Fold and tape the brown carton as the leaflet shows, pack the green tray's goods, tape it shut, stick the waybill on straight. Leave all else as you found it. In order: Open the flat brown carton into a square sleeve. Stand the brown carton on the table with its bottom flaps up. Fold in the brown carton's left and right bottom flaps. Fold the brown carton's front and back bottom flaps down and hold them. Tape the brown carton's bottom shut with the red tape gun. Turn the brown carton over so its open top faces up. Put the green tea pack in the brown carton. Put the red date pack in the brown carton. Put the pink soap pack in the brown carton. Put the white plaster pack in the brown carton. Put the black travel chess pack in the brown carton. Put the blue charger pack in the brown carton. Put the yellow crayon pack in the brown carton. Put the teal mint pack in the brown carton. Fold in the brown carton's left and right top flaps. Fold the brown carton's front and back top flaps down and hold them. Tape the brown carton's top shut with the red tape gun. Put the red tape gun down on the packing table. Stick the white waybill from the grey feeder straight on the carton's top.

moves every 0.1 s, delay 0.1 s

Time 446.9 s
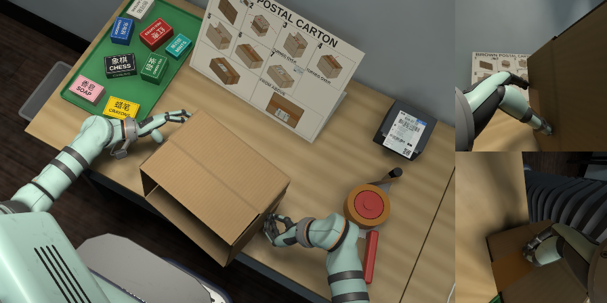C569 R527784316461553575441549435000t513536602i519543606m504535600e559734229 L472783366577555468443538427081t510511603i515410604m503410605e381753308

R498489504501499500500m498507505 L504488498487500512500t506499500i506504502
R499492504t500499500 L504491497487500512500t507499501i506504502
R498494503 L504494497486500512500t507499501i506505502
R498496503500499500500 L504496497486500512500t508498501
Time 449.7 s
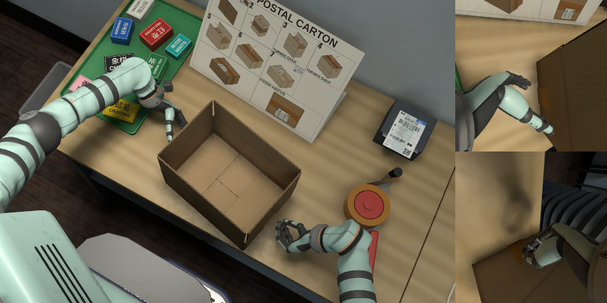C569 R535797314457552574444549433000t513531603i518542605m503542605e558735231 L468796371530540413465420451081t513511603i518411604m503410605e403731345

hold
Rt500500501i500501500
Rt500500499i499498499m500499499
Rt501510496i499491496m501495497
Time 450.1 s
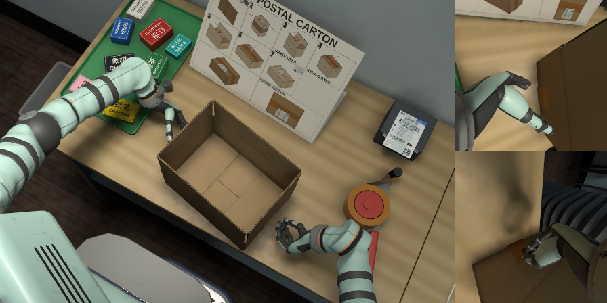C569 R535797314457552574444549433000t513530604i518540605m503542605e558735231 L468796371530540414465420451081t513511603i518411604m503410605e403731345

Rt502520491i498487493m501492496
Rt502515494i499492496m501495498
Rt502505498i499498499m500500501
Rt501497501i501501501m500503502
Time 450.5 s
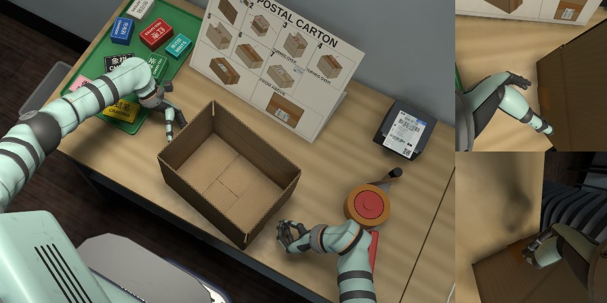C569 R535797314457552574444549433000t512533602i516539604m504538603e558735231 L468796371530540414465420451081t513511603i518411604m503410605e403731345

Rt501497501
Ri501500500m500501500
hold
Rt502509497i499495498m500497498
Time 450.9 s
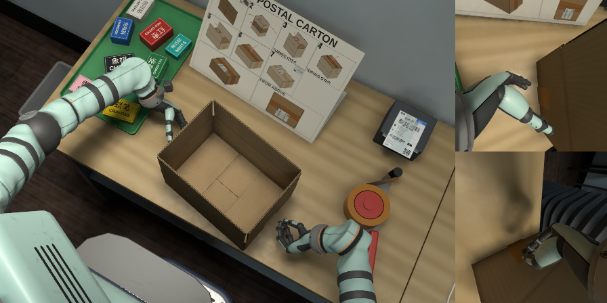C569 R535797314457552574444549433000t512530603i518539604m504540604e558735231 L468796371530540414465420451081t513511603i518411604m503410605e403731345

Rt503519492i498489494m500494497
Rt503521490i498487493
Rt502510496i499493497m500498499
R499497499t502502499i500497499m501500500 Lt500494501i500504501m500502500
R502481496t501489503i502511503m499511503e504495494 L497493501t500492501i500508501m500506500
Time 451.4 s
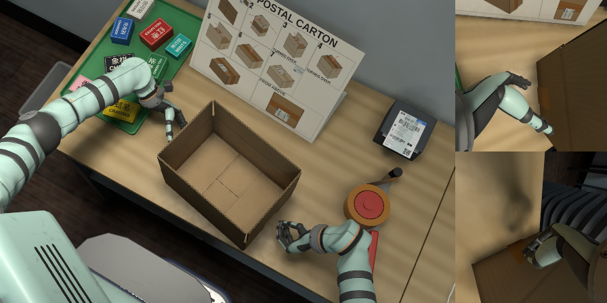C569 R535797314457552574444549433000t512535601i518539604m503538604e558735231 L468796371530540414465420451081t513511603i518411604m503410605e403731345

R507461493t500461503i502535504m498537504e512487487 L494485504t500493501
R508455492498501501500t500439490i502559495m499562493e514483487 L492481505m500506500
R506459493496503503500t500445485i501563484m501560484 L492482504t500496500m500501500
R505466495494506506500t499466485i498541483m502539483 L493481504t500499500m500503500
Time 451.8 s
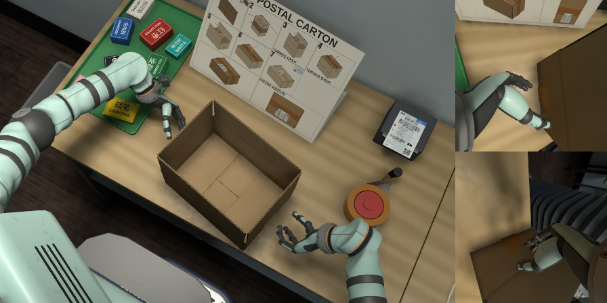C569 R538782312458554573442547433078t512491603i521579607m501583605e563728225 L466790373530540414465420451072t513503604i518419605m503417605e397729346

R504473497492508508500t500484489i497520488 L493481505
R504477498491509509500i498507493m501506496 L494481505
R503481498490510509500i499506494 L494481504t500501500
R503482498489511509500t501499498 L494481503
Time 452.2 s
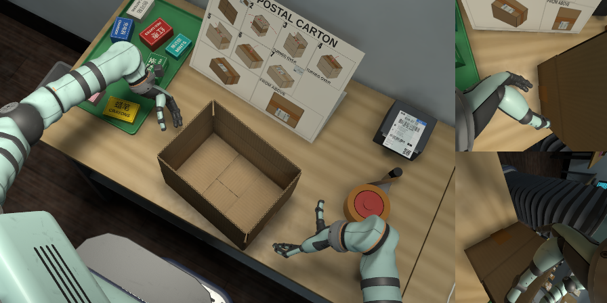C569 R540771311461558571430531436080t512469590i518607594m503610591e565725224 L463782376530540414465420451071t513502604i518419605m503418605e393726348

R503482498489511509500t501500499i500502497 L495480503
R502483498489511510500 L495480503
R502484498490511510500t499500500 L495480503
R503483498490511509500t500500499 L495480503
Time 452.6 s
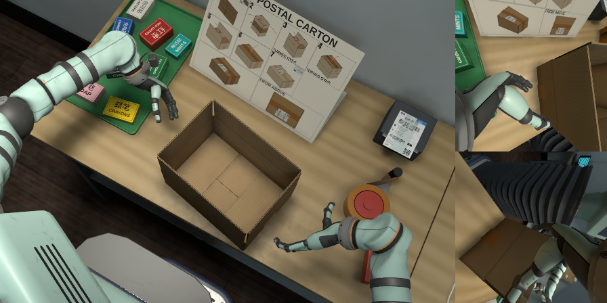C569 R542764310464565567416509446080t513469589i518610590m504611591e566725224 L461774377530540414465420451071t513503604i518419605m503419605e389723350

R503483499489511509500 L496480502
R502483499489511510500 L496480502
R503483499489511510500 L496480503
R503483498489510509500 L496480502
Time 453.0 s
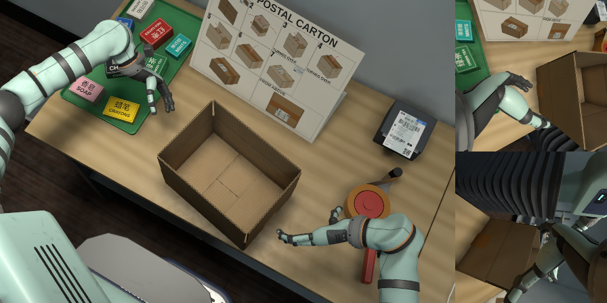C569 R543757309466571561408489461080t513469588i518610590m504611591e566724223 L459766379530540414465420451071t513503604i518419605m503419605e386719352

R503483498489510509500 L495480502
R503483499489511509500e498503499 L496480502
R503483499490511509500 L496480502
R503484498490511510500 L496480502
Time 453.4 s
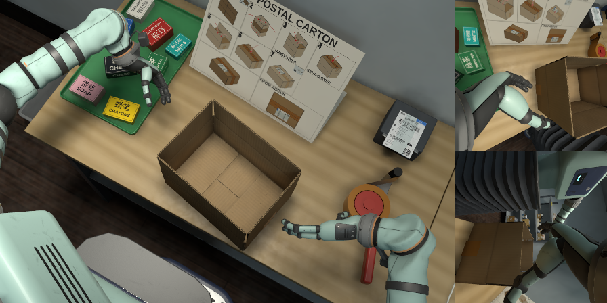C569 R545751309465577554406471480080t513469588i518610590m504611591e566724222 L458758380530540414465420451071t513503604i518419605m503419605e383715353

R503484498489511510500 L496480503
R503483499489511509500 L495480503
R503483499489511509500 L496480502
R503483499489511509500 L496480502
